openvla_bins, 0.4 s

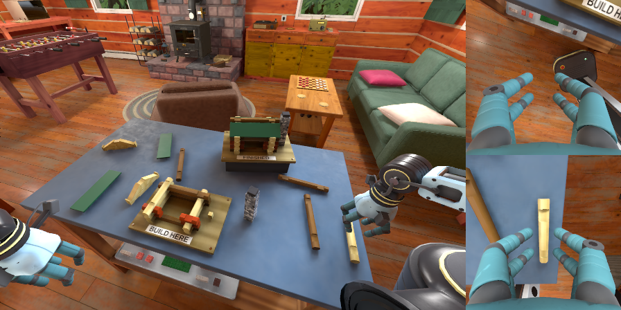R 359 202 536, 0 74 67, 96 19 -21, 30, tips 19 -23 130, 19 23 131, -19 24 131, -19 -23 131. L -353 237 381, 0 74 67, 100 -1 1, 31, tips 18 24 131, 19 -23 131, -19 -24 131, -19 24 131. Base. Head -23 42. Camera 571, 0 -74 -67

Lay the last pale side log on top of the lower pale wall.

128 147 144 128 128 128 68 128 128 128 128 128 128 128 128 128 128 128 128 128 128 128 128 128 128 72 128 128 128 128 128 128 128 128 128 128 128 128 128 128 128 128 128
